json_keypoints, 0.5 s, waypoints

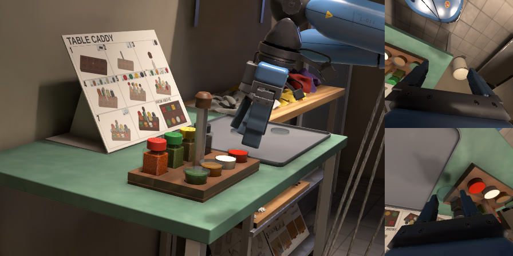R 390 -173 86, 34 19 -92, -49 87 0, 53. L 267 238 175, 17 3 -98, -12 99 0, 94. Base. Camera 46 1284 422, 30 -93 -23, -94 -32 8
{"right": {"points": [349.3, -195.0, 196.6, 407.6, -204.4, 85.9, 371.7, -140.7, 85.7]}, "left": {"points": [246.3, 234.9, 292.7, 259.9, 294.5, 174.8, 273.9, 181.4, 174.3]}, "base": [0.0, 0.0, 0.000]}

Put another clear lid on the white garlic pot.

{"right": {"points": [354.5, -72.7, 209.4, 409.4, -66.6, 97.3, 358.7, -18.1, 97.1]}, "left": {"points": [246.5, 235.2, 292.6, 260.2, 294.7, 174.6, 274.1, 181.6, 174.2]}, "base": [-0.2, 0.0, 0.000]}
